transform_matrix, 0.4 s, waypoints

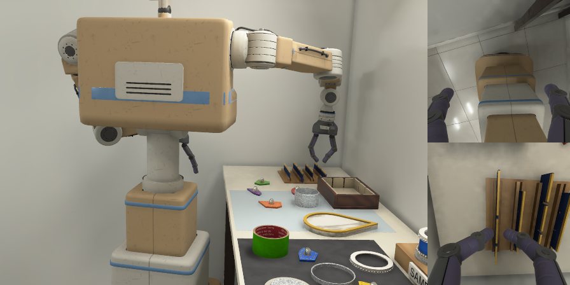R 431 -485 76, -1 7 -100, -22 97 7, 13, tips 0 -15 146, 0 14 146. L 281 38 37, 0 0 -100, 0 -100 0, 126, tips 0 75 146, 0 -74 147. Base. Camera -1252 -414 463, 96 20 -20, 20 -98 2
right matrix: -0.976 -0.217 -0.013 0.431 -0.218 0.973 0.070 -0.485 -0.002 0.071 -0.997 0.076; gripper: 0.013; thumb: 0.000 -0.015 0.146; index: 0.000 0.014 0.146
left matrix: 1.000 0.000 -0.002 0.281 0.000 -1.000 0.002 0.038 -0.002 -0.002 -1.000 0.037; gripper: 0.126; thumb: 0.000 0.075 0.146; index: 0.000 -0.074 0.147
base: 0.000 0.000 0.000

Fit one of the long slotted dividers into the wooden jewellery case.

right matrix: -0.974 -0.226 -0.020 0.431 -0.227 0.972 0.064 -0.485 0.005 0.067 -0.998 0.038; index: 0.000 0.015 0.147
left matrix: 1.000 -0.001 -0.001 0.280 -0.001 -1.000 0.001 0.038 -0.001 -0.001 -1.000 0.037
